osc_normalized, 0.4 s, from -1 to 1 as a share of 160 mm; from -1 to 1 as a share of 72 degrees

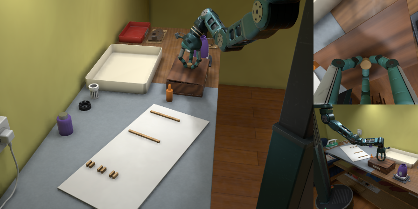R 619 -145 899, 7 1 -100, -28 -96 -3, 21, tips 0 -18 152, 16 9 152, -17 10 152. Base. Camera -535 822 1616, 70 -47 -53, -56 -83 -1

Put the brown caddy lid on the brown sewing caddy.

[0.011, 0.002, -0.046, -0.004, 0.040, -0.001, 0.92, 0.000, 0.000, 0.000, 0.000, 0.000, 0.000, 0.000, 0.000, 0.000, 0.000, 0.000, 0.000]
